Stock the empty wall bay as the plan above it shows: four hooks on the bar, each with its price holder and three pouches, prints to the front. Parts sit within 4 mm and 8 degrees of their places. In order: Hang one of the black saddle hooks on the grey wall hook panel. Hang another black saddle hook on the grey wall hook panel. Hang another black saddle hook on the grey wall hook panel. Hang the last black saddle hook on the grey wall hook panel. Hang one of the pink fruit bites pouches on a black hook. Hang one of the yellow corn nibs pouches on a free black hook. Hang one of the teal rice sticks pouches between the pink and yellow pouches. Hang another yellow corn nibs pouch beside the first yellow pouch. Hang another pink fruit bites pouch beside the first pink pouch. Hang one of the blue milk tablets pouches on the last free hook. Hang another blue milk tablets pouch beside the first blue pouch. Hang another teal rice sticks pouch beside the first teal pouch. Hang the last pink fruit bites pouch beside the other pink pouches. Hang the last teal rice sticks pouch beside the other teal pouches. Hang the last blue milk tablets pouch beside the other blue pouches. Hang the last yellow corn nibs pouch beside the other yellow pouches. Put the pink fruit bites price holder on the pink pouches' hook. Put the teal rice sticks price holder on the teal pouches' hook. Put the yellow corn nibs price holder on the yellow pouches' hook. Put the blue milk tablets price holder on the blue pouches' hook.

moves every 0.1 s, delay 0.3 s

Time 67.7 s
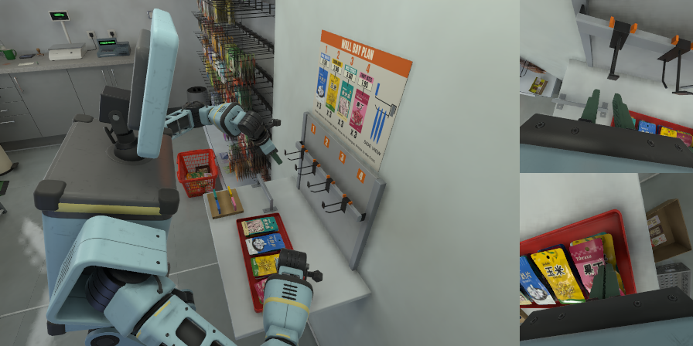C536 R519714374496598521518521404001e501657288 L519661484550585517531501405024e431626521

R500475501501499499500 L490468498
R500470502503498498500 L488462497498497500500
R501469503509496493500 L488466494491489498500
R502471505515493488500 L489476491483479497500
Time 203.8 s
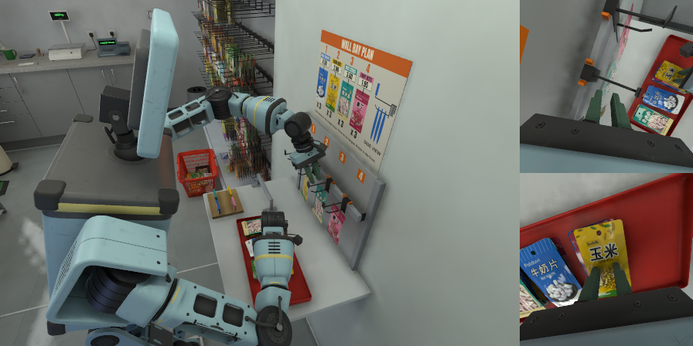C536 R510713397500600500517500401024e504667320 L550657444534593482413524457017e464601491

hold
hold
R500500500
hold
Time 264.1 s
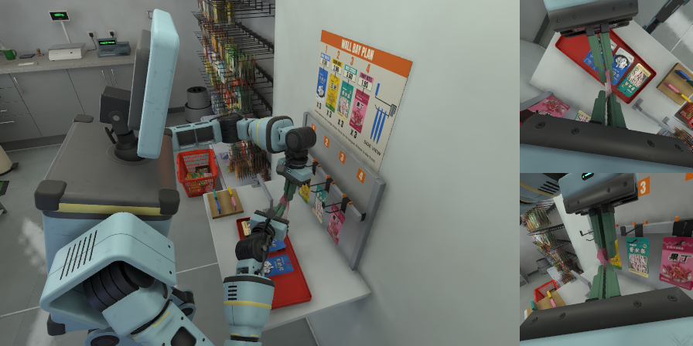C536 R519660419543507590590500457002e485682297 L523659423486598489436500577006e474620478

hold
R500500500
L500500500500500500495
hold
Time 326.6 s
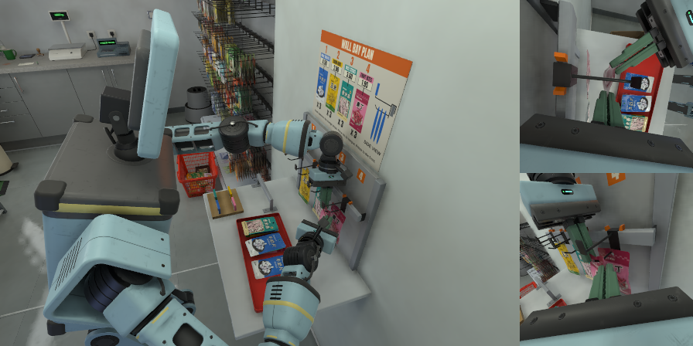C536 R556663407552517584585500447002e498663290 L554664418495595470402489482002e480611450

hold
hold
hold
hold
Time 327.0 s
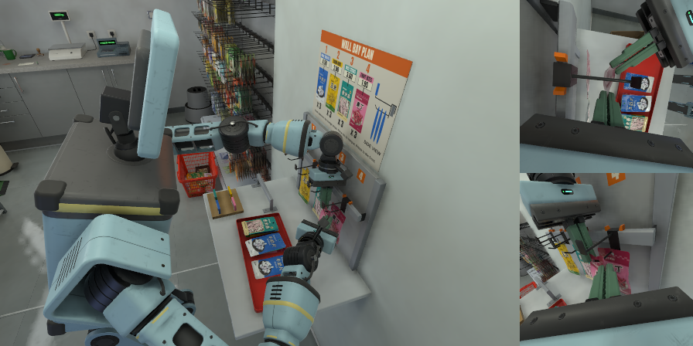C536 R556663407552517584585500447002e498663290 L554664418495595470402489481002e480611450

R502501501 L502501501500498499500
R504501501 L503501501501496498500
R506502502 L504502502501495498500
R508502502 L505502503501494497500
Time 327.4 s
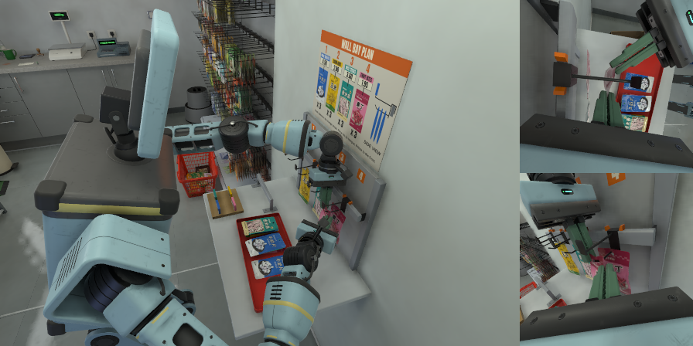C536 R556663407552517584585500447002e498663290 L554664418496595470402490481002e480611450

R509502502 L506501503502492496500
R510500502 L506500503502491496500
R509500502 L506500502501491496500
R509500502 L506500502501492496500
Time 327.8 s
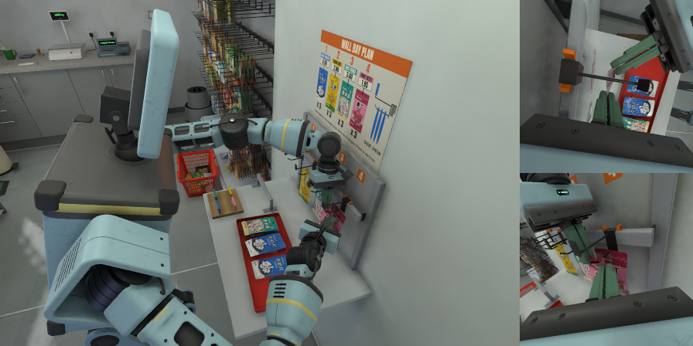C536 R558664408552517584585500447002e499663291 L555665419502596471404494473002e480610453

R508500502 L505499502501493497500
R506500502 L504499502501495498500
L502499501501497498500
hold
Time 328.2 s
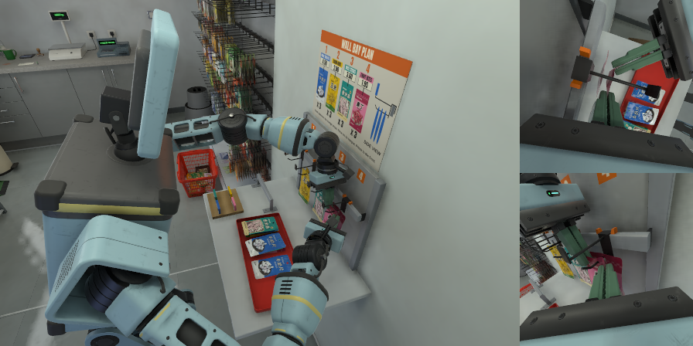C536 R562664409552517584585500447002e501661293 L558665420511596474408500461002e479608458

hold
hold
hold
hold
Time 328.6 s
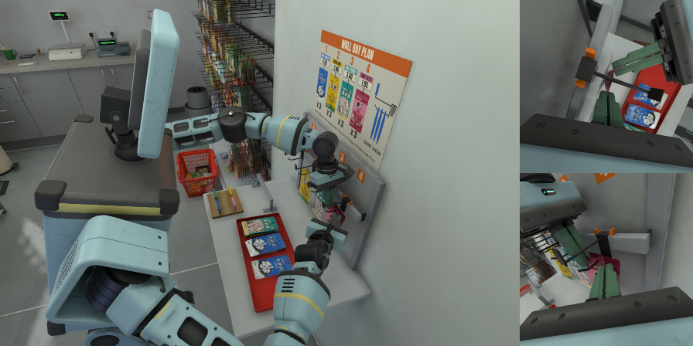C536 R563664410552517584585500447002e502660294 L559665420514596475409502458002e479607459

hold
hold
hold
hold
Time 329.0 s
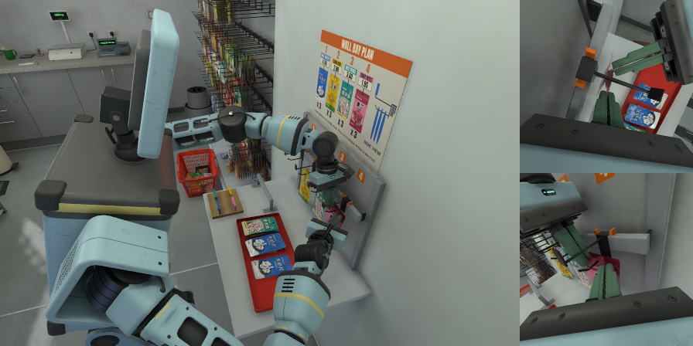C536 R563664410552517584585500447002e502660294 L559665420514596475409502458002e479607459

hold
hold
hold
hold
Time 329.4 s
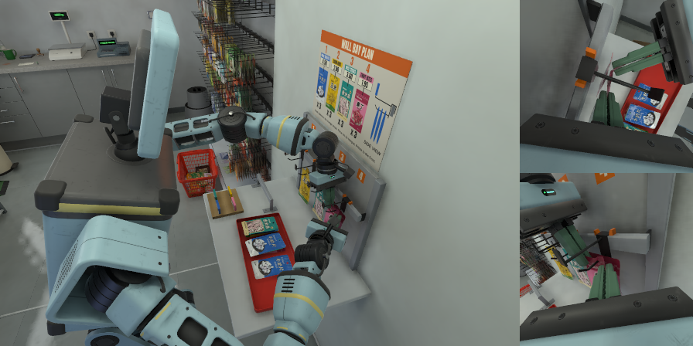C536 R563664410552517584585500447002e502660294 L559665420514596475409502458002e479607459

hold
hold
R500500500 L500501499
R499500501
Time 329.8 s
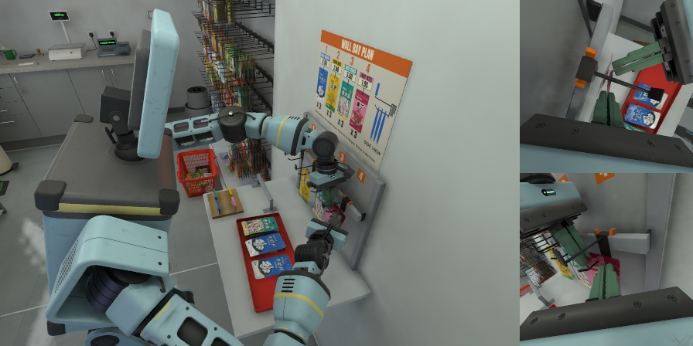C536 R563664410552517584585500447002e502660294 L559665420514596475409502458002e479607459

R499500502 L500501498
R498499502 L500500498
R498500502 L500500498
R498500502500500500510
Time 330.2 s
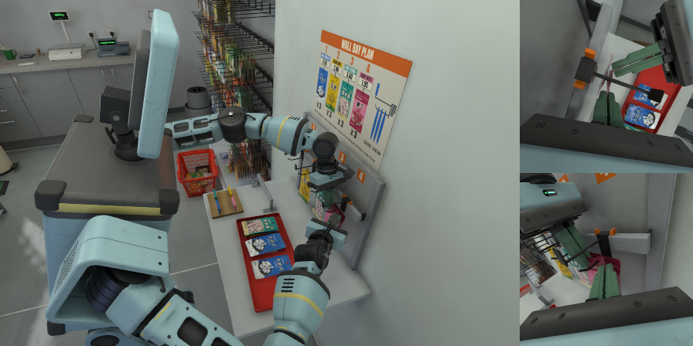C536 R563664410552517584585500447002e502661294 L559665420514596475409502458002e479607459

R498500502500500500506
R498500502500500500506
R498500502
R497500501
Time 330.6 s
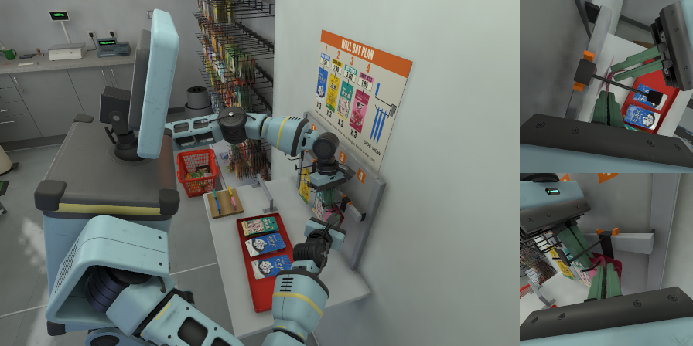C536 R562664411552517584585500447009e502661294 L559665419514596475409502458002e479607458

R496499499
R495498495 L500500500500500500510
R493497489 L499500500500500500506
R491497485 L498500499
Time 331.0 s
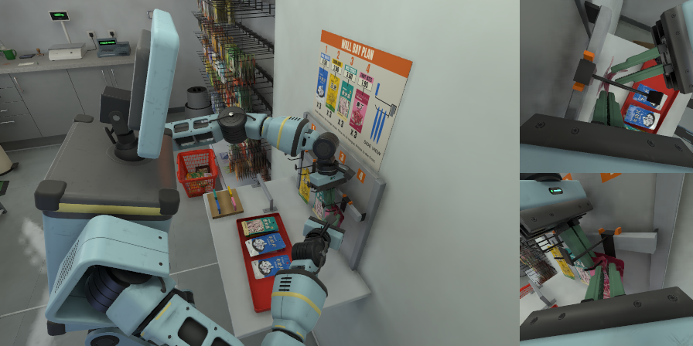C536 R561664411552517584585500447011e502662295 L559665419514596475409502458002e479607458

R490496484 L498500499500500500504
R490497485 L498500499500500500511
R492498488 L497500499
R493499492499500501514 L497499499
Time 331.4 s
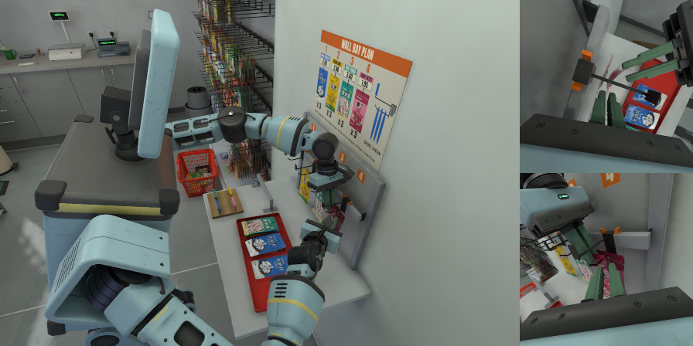C536 R558663406552517584585500447011e500661290 L558665419514596475409502458006e479607459

R488503495496501505500e497498495 L498496500
R479508497493502512500 L498492502
R464516496488504521500 L497485504
R452524495483507529500 L497481505e497487503
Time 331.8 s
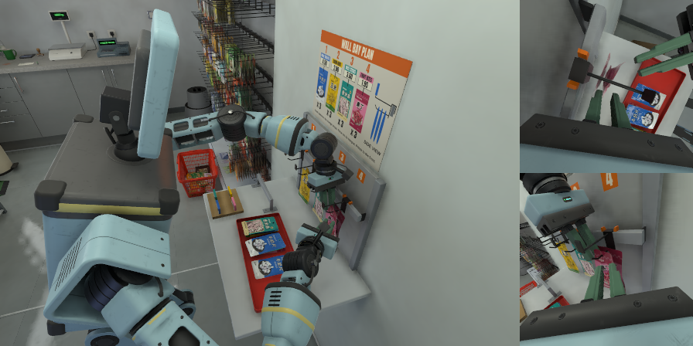C536 R554662402552519583585501447018e497660284 L557665418514596476409502458017e478606460

R448532495479510533500 L498482504
R450539495475512535500 L498488503
R456546495473515536500 L499495502
R462550496471518535500
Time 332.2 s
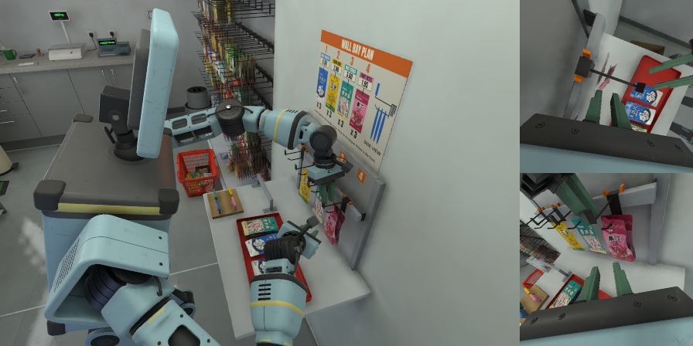C536 R538670399546552572577517438025e498657284 L556658420514596475409502458017e477602462

R470554498470520532500
R478552499470519527500
R486542499476515520500
R493529500484511512500
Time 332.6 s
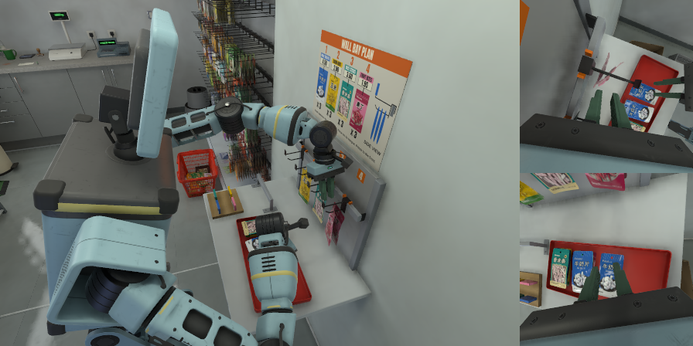C536 R522687397526588539553521418025e505658300 L556656421514596475409502458017e477600462

R497515500492506506500
R499505500497501502500
hold
hold
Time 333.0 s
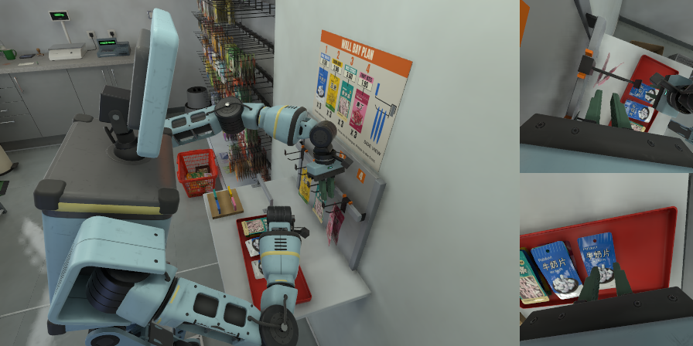C536 R515706397501600501528501404025e507662319 L556656421513596475409502458017e477600462

hold
hold
hold
hold
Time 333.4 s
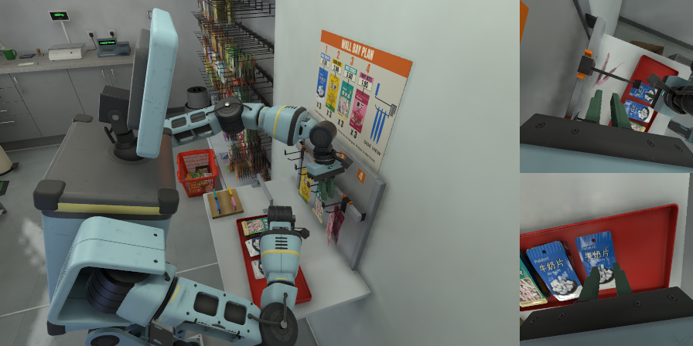C536 R515706397500600500528500404025e507663320 L556656421514596475409502458017e477600462

hold
hold
R500505498500501500500
R500512496500502500500
R500519494500502500500
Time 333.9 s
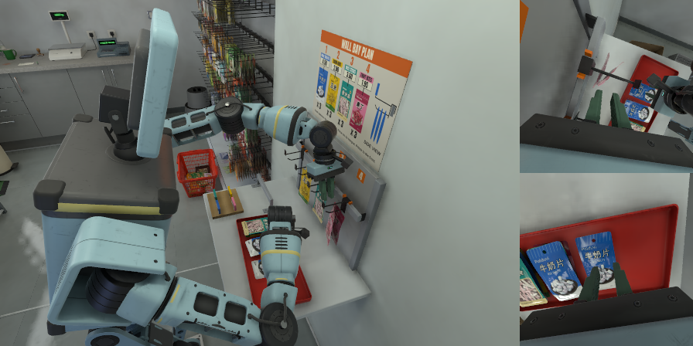C536 R515706397500600500528500404025e507663320 L556656421513596475409502458017e477600462

R500522493500502500500
R500520495
R500515498
R500509500
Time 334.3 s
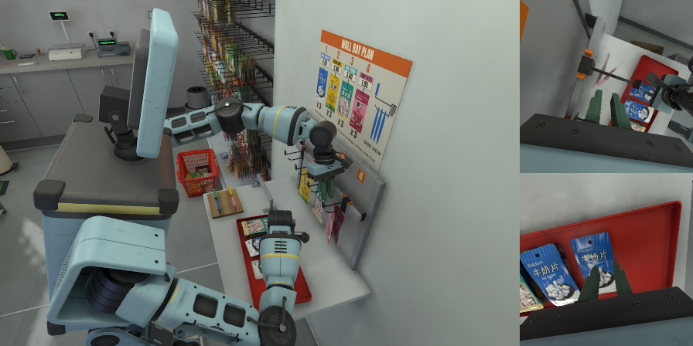C536 R515711395500600500526500403025e506664319 L556656421514596475409502458017e477600462

R500506500
hold
hold
R500501500500501500488
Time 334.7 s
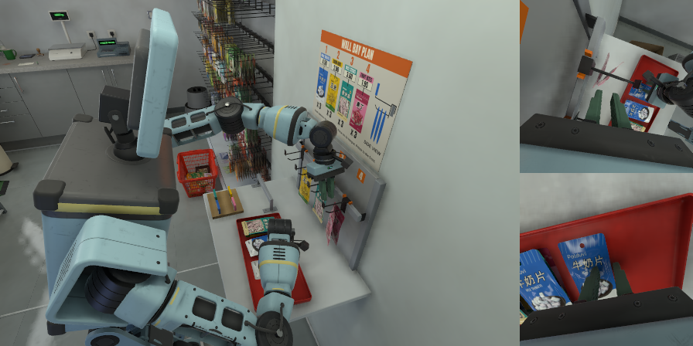C536 R515718394500600500525500403025e504667317 L556656421514596475409502458017e477600462

hold
R500501499500500500500
R500501499
R500501500500500500495
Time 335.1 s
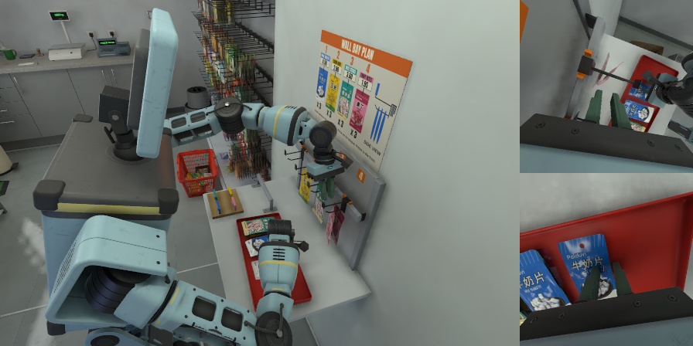C536 R515718394500600500524500403024e504667317 L556656421514596475409502458017e477600462

hold
R500500500500500500495
hold
R500500499
